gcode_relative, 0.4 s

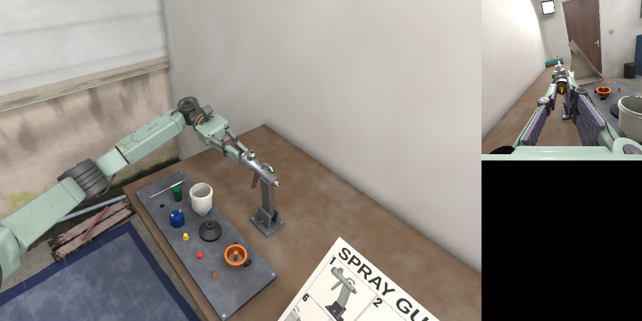R 814 81 985, 9 -100 -2, -97 -9 -22, 16. Base. Camera 479 -380 1466, 45 60 -67, 83 -56 5

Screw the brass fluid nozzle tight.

G91 G1 X0.3 Y0.1 Z-0.5 A0.9 B-9.3 C-0.4 S9.1
